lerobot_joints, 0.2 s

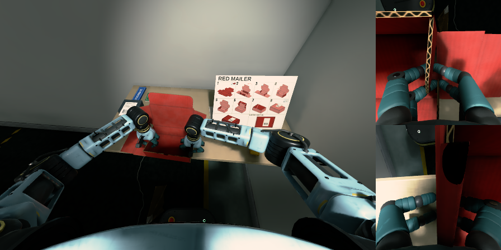R joints 59 18 -87 84 61 -80 -14, 440 -22 -5, 2 2 -100, 14 99 2, 10, tips 19 -10 107, 19 16 106, -19 16 107, -19 -10 107. L joints 40 39 -55 92 54 -90 -58, 472 205 12, 0 -1 -100, 17 99 -1, 0, tips 18 -4 125, 19 -17 125, -19 -7 125, -19 7 125. Torso joints 724. Base. Head 0 52. Camera 124 0 617, 62 0 -79, 0 -100 0
{"right_j1.pos": 59.1, "right_j2.pos": 17.9, "right_j3.pos": -86.5, "right_j4.pos": 84.2, "right_j5.pos": 60.9, "right_j6.pos": -79.7, "right_j7.pos": -14.1, "right_grip.pos": 9, "right_thumb_x.pos": 18.5, "right_thumb_y.pos": -10.2, "right_thumb_z.pos": 106.7, "right_index_x.pos": 18.6, "right_index_y.pos": 15.7, "right_index_z.pos": 106.4, "right_middle_x.pos": -18.6, "right_middle_y.pos": 15.6, "right_middle_z.pos": 106.6, "right_ring_x.pos": -18.6, "right_ring_y.pos": -10.4, "right_ring_z.pos": 107.1, "left_j1.pos": 40.4, "left_j2.pos": 39.1, "left_j3.pos": -55.3, "left_j4.pos": 92.2, "left_j5.pos": 54.1, "left_j6.pos": -89.5, "left_j7.pos": -58.2, "left_grip.pos": 0, "left_thumb_x.pos": 17.7, "left_thumb_y.pos": -4.0, "left_thumb_z.pos": 124.8, "left_index_x.pos": 18.6, "left_index_y.pos": -17.2, "left_index_z.pos": 125.2, "left_middle_x.pos": -18.6, "left_middle_y.pos": -7.4, "left_middle_z.pos": 125.2, "left_ring_x.pos": -18.6, "left_ring_y.pos": 7.3, "left_ring_z.pos": 125.0, "t1.pos": 723.8, "forward.pos": 0.0, "left.pos": 0.0, "turn_left.pos": 0.0, "pan.pos": 0.1, "tilt.pos": 52.0}

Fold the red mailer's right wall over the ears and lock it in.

{"right_j1.pos": 59.2, "right_j2.pos": 17.5, "right_j3.pos": -86.5, "right_j4.pos": 83.4, "right_j5.pos": 61.2, "right_j6.pos": -79.8, "right_j7.pos": -14.5, "right_grip.pos": 12, "right_thumb_x.pos": 18.5, "right_thumb_y.pos": -12.1, "right_thumb_z.pos": 106.7, "right_index_x.pos": 18.6, "right_index_y.pos": 17.8, "right_index_z.pos": 105.4, "right_middle_x.pos": -18.6, "right_middle_y.pos": 17.6, "right_middle_z.pos": 105.7, "right_ring_x.pos": -18.6, "right_ring_y.pos": -12.4, "right_ring_z.pos": 107.0, "left_j1.pos": 40.0, "left_j2.pos": 38.4, "left_j3.pos": -56.1, "left_j4.pos": 90.8, "left_j5.pos": 53.2, "left_j6.pos": -88.5, "left_j7.pos": -58.2, "left_grip.pos": 0, "left_thumb_x.pos": 18.0, "left_thumb_y.pos": -14.6, "left_thumb_z.pos": 118.0, "left_index_x.pos": 18.6, "left_index_y.pos": -12.5, "left_index_z.pos": 125.4, "left_middle_x.pos": -18.6, "left_middle_y.pos": -3.0, "left_middle_z.pos": 124.3, "left_ring_x.pos": -18.6, "left_ring_y.pos": 2.2, "left_ring_z.pos": 123.6, "t1.pos": 722.8, "forward.pos": -0.1, "left.pos": 0.0, "turn_left.pos": 0.0, "pan.pos": 0.0, "tilt.pos": 52.0}
